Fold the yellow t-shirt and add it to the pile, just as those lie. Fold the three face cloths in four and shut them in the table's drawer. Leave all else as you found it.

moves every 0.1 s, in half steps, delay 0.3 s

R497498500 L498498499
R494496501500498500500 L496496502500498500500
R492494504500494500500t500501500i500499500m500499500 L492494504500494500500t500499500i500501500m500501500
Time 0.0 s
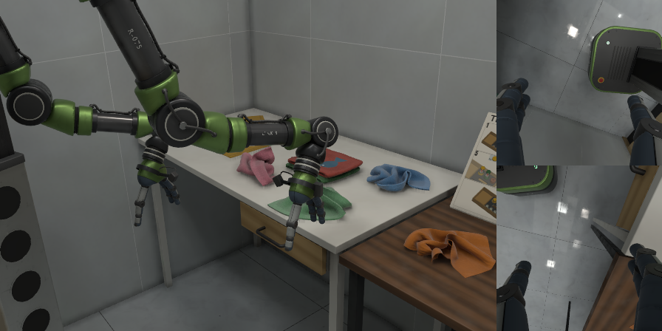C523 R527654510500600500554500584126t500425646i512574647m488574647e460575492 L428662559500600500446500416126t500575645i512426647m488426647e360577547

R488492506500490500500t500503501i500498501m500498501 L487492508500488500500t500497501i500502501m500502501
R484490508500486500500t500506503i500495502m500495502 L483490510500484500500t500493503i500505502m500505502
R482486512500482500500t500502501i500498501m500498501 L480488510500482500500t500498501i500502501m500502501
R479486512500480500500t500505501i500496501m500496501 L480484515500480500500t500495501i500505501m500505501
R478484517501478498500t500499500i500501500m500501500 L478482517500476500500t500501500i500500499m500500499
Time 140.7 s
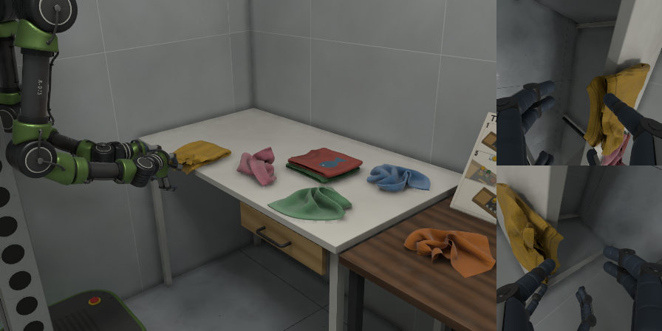C523 R424677653522570568479572434063t500459646i512540646m488540647e353613548 L406677676552570550550428548064t500541646i512460647m488460647e291616658

R505496507503504500500t500495500i500505500m500505500 L508502506502508497500t500506500i500494500m500494500
R507494508503504500500 L508502509502512497500t500504500i500496500m500496500
R510492510504506498500t500493500i500507500m500507500 L511502512502514497500t500508500i500492500m500492500
R510492513504508498500t500496500i500504500m500504500 L513502513502518497500t500504500i500496500m500496500
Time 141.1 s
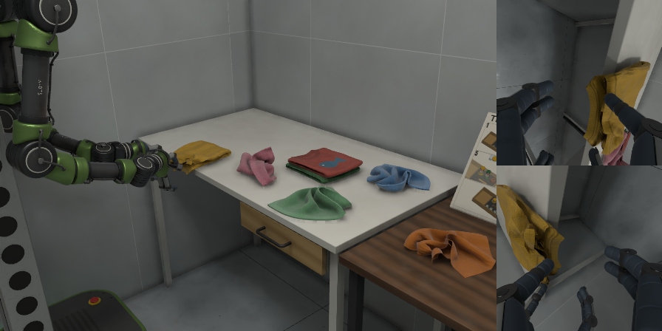C523 R425677653523569569478572434068t500457646i512542646m488542647e354613548 L407677676554569549551428547069t500544646i512458647m488458647e291616658

R512492514504508498500t500491500i500510500m500509500 L516502515504518495500t500510500i500490500m500490500
R513494516504508498500t500496500i500504500m500504500 L518502517504516495500t500504500i500495500m500496500
R515496517t500494500i500506500m500506500 L518502517502512497500t500506500i500493500m500493500
R515496517t500496500i500504500m500504500 L519500515t500504500
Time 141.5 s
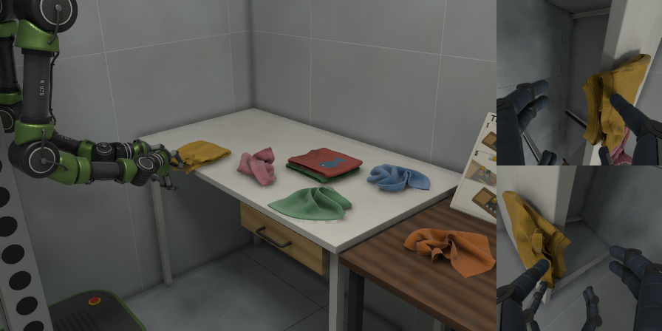C523 R426676655525568569477574436079t500451646i512548647m488548647e355613548 L409677678558568545553426542082t500550646i512452647m488452647e290616657

R516496518 L520498516500502500500
R516496518t500498500m500503500 L520498516i500498500m500498500
R515498520 L520500516
R513498518t500499500i500502500 L520500516t500501500i500498500m500498500
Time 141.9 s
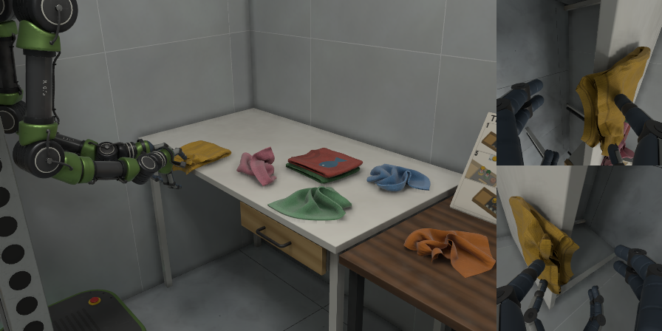C523 R429675658528566569475575439093t500444646i512555647m488555647e357614550 L413678681563566541555425536096t500557646i512444647m488444647e290616655

R513498518t500499500 L522498515
R513498518t500498500 L520498513t500501500
R513498518 L520498516
R515498520i500501500m500501500 L520498516t500501500i500499500
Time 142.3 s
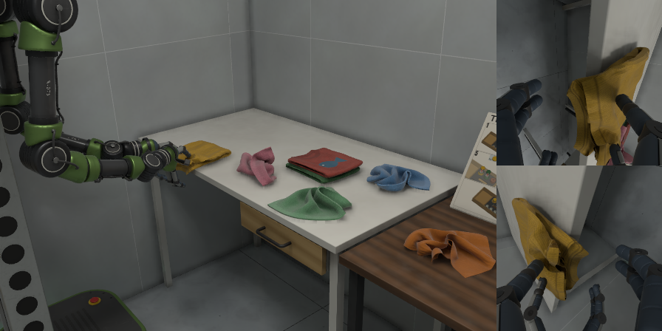C523 R432675662528566569475575439097t500443646i512556647m488557647e360615553 L417678684563566541555425536099t500558646i512442647m488442647e294617655

R512498520 L519500515
R512498520t500499500i500501500m500502500 L520500513t500502500m500499500
R512498520 L520498513
R512498517 L518498512
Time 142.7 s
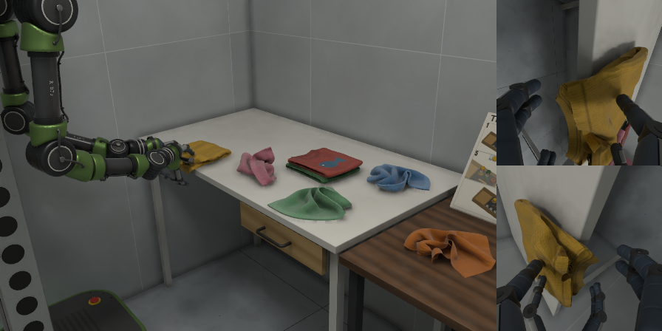C523 R435675666528566569475575439099t500441646i512557647m488557647e363616556 L421678687563566541555425536101t500559646i512442647m488442647e298617654

R512498514 L514498511
R508498512i500501500 L511498509i500499499m500499499
R505500509 L509498507
R502498507 L506498505i500499500
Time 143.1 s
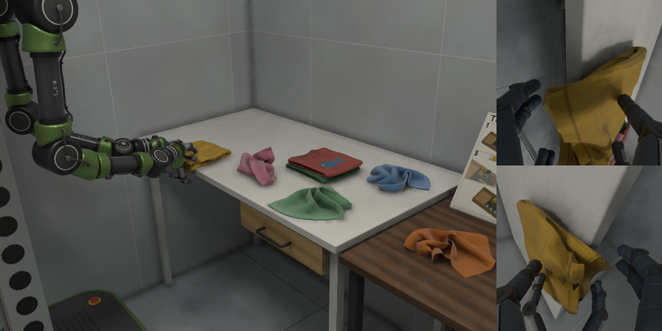C523 R438674669528566569475575439100t500440646i512558647m488558647e366617559 L425678690563566541555425536103t500561646i512441647m488441647e302617654

R502498504 L503498502i500499500
hold
hold
hold
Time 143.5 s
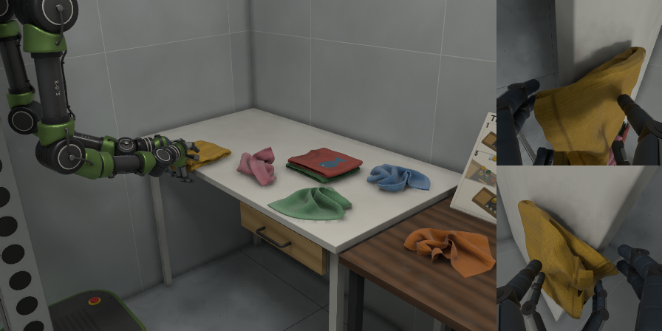C523 R439674671528566569475575439101t500440646i512558647m488558647e367617561 L427678691563566541555425536104t500561646i512440646m488440646e304617654

hold
Rt500503500i500497500m500498500 L498496499t500497499i500504500m500503500
R498500496i500498500m500499500 L497492498t500497501i500503501m500504501
R497500495t500512501i500491501m500492501 L495490496t500488501i500510501m500511501
R497500495t500504500i500496500m500497500 L495490496t500496500i500505500m500506500
R497500495t500503499i500496499m500498499 L495492496
R497500495t500502499i500497499m500499499 L494492495t500498499i500503500m500503500
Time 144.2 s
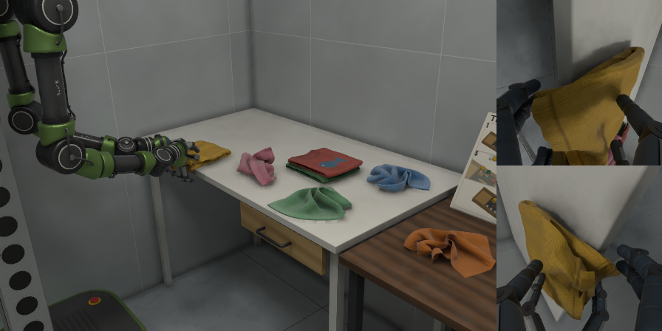C523 R439674671528566569475575439098t500442646i512557647m488557647e367617561 L427677691563566541555425536100t500559646i512442647m488442646e304617654

R497500495t500503499i500496499m500497499 L494492495i500504500
R497500495t500505500i500495500m500496500 L495492496t500496500m500505500
R497500495t500504500i500495500m500495500 L494492498t500495500i500504500
R497500495t500506500i500494500m500495500 L494492498
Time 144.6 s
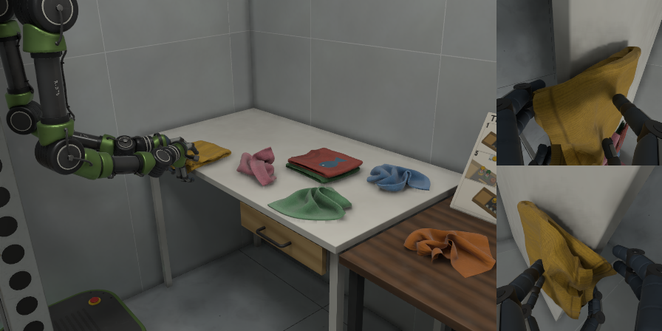C523 R439675670528566569475575439087t500448646i512551646m488553647e367617560 L426676690563566541555425536088t500554646i512448647m488449647e303617654

R497500495t500504500m500495500 L494494498t500487500i500509500m500509500
R497500495t500505500i500495500m500495500 L495494496t500495500i500504500m500505500
R497498495m500495500 L495494496t500496500i500504500m500504500
R497498495t500505500i500495500m500495500 L495494496t500495499i500504499m500504499
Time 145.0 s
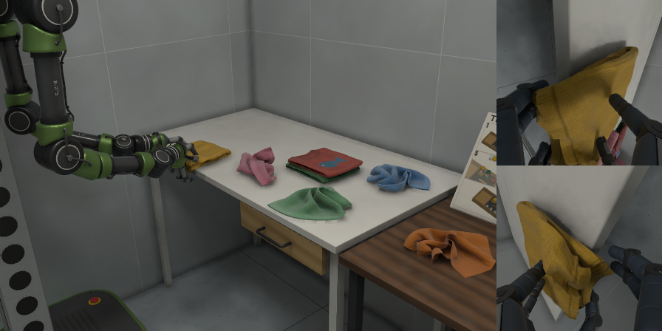C523 R438675669528566569475575439076t500454645i512545646m488548647e366617560 L425675690563566541555425536078t500548646i512452647m488453647e301617654

R498500493m500495500 L495494496t500487498i500510499m500510499
Rt500505500i500495500m500495500 L495496496t500496500i500505500m500505500
R498500496t500504500m500495500 L494496498t500499500i500502500m500502500
R497498495t500505500i500495500m500495500 L494496498t500495500i500505500m500504500
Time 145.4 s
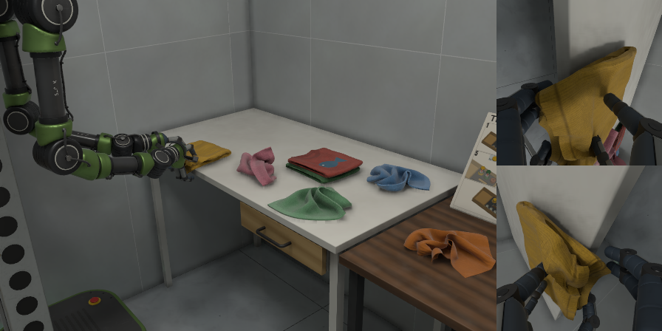C523 R438675669528566569475575439066t500458645i512541646m488543647e366617559 L425674689563566541555425536065t500541646i512458647m488459646e300617654

R497498495t500504500i500496500m500495500 L494496498t500498500i500502500m500501500
R498498493t500505500i500495500m500495500 L495496496t500492499i500506500m500506500
Rt500505500i500496500m500495500 L495496496t500500501i500501500m500500501
R499498494t500505500i500495500m500495500 L495498496t500494499i500505499m500505499
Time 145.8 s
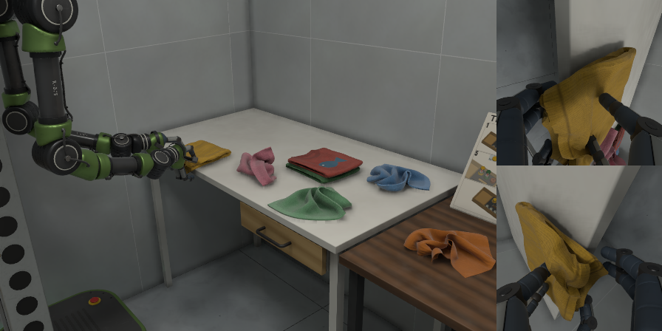C523 R438675668528566569475575439056t500463645i512536646m488537647e365617559 L424673689563566541555425536053t500534645i512464646m488465646e299617654

R498498496t500505500i500495500m500495500 L495498496t500500501i500503500m500503500
R497498495t500506499m500495499 L495498496t500496500i500503500m500504500
R497498495t500516495i500489497m500488497 L495498496t500489498i500509499m500509499
R498498493t500524491i500482495m500481495 L494498495t500479493i500516496m500516496
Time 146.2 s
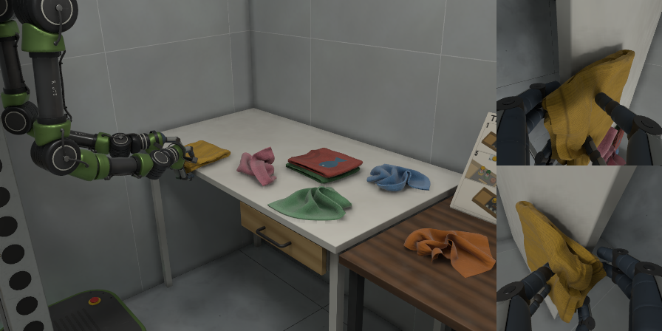C523 R438675667528566569475575439047t500468646i512531646m488532647e365617559 L423673689563566541555425536045t500530645i512468646m488468647e298617654

R498498493t500523491i500482495m500482495 Lt500477491i500519495m500519495
R498498493t500517494i500486496m500486496 L494498498t500482492i500516495m500516495
R497500495t500509498i500490498m500493499 L494500498t500489496i500511497m500511497
R497500495t500504501i500494500m500497501 L494500498i500509498m500509498
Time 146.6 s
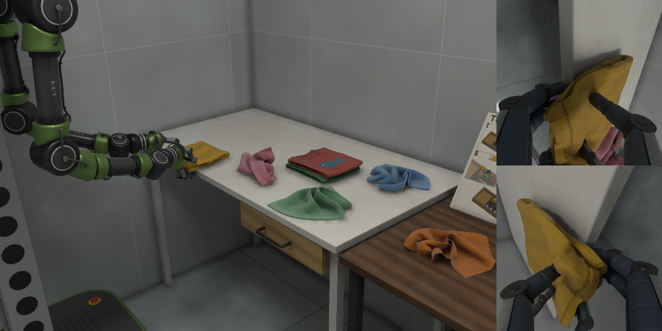C523 R438675666528566569475575439021t500482642i512520644m488520644e364616558 L423673688563566541555425536023t500518643i512477645m488478645e298617654

R497500495t500502501i500497500m500499501 L495502496t500490497m500509498
R498500493t500503501i500497500 L494502498t500489496i500510497m500510497
R497500495t500505499i500495499m500497499 L494502498t500488495i500511497m500511497
R497498495t500507498i500494498m500496499 L494502498t500487494m500512496
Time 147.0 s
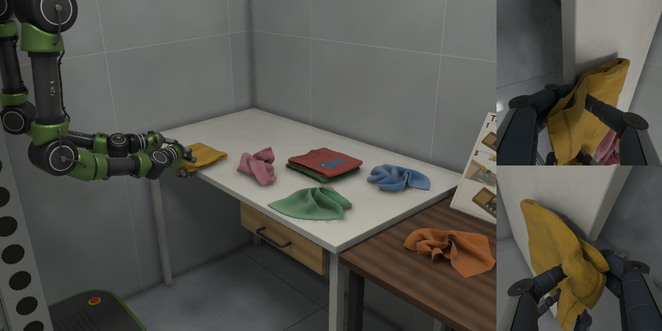C523 R437674665528566570475575439007t500489641i512514644m488512644e364616557 L422673688563566541555425536004t500508640i512487643m488487643e297617654

R497498495t500508498i500493498m500494499 L494502498t500486494i500512496
R498498496t500509497i500492497m500494498 L494502498m500513495
R498498496t500510496i500491497m500493497 Lt500485493i500512495
Rt500511495i500490496m500492497 Li500513495
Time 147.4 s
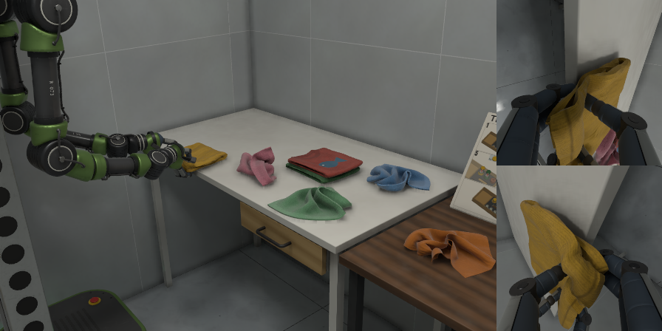C523 R437674665528566570475575439008t500488642i512514645m488513644e363616557 L421673687563566541555425536004t500508641i512488644m488487644e296617654

Rt500512495i500490496m500492497
Rt500513495i500489496m500491497
Lt500484493
Rt500514494i500488496m500490497
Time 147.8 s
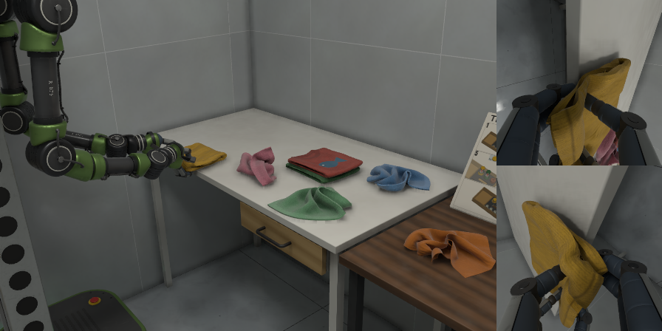C523 R437673664528566569475575439006t500489643i512513645m488511645e362616556 L421673687563566541555425536004t500509641i512488645m488488645e296617654

Rt500515493i500487495m500489496 Lm500514495
Rt500516492i500486494m500488495
Rt500517492i500486494 Lt500484492i500514494
Rt500518491i500485493m500487494 Lm500515494
hold
hold
Ri500485494
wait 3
Rt500519491
hold
R498498499 L498500499
R498488499e500486500 L498488499e500486500
R498472499e500470500 L500472500e500470500
R500452500e500456500 L499452502e500456500
R500438500t500517492i500486494m500488495e497450498 L499438502t500483492e497450500
R500438497t500511495i500490496m500493497e497448498 L497438500e496448499
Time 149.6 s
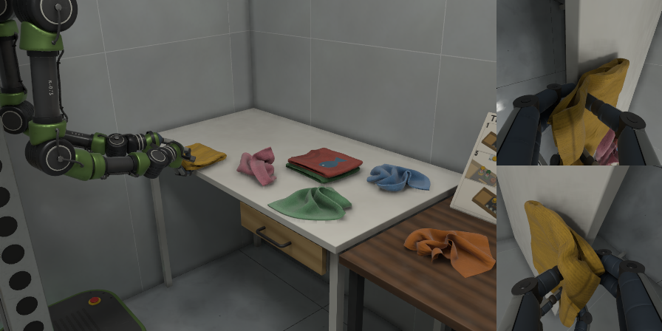C523 R437672664528566569475575439004t500489643i512512645m488510645e362616556 L421672687563566541555425536003t500508642i512488645m488488645e296617654

R500444497t500506498i500494498m500496499e498448499 L498446499e500450500
R498450499e500450500 L498450499e500450500
R498450499t500508497i500493498e500450500 L498450499e500450500
R498450499e500450500 L498448499e500450500
